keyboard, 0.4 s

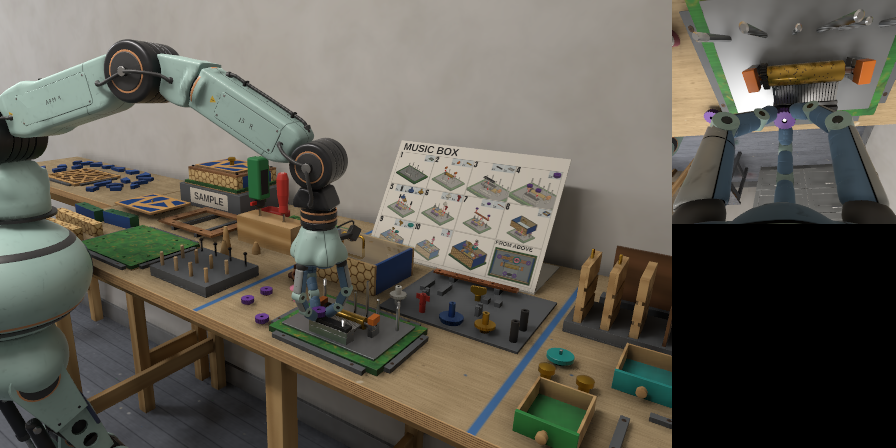R -26 407 805, 0 100 0, 31 0 -95, 18, tips 0 -17 145, 17 6 146, -13 10 146. Base. Camera 466, 0 30 95, 100 -1 0

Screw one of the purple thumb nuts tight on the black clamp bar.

> e40 x16 index -2 3 1 middle -2 -3 0
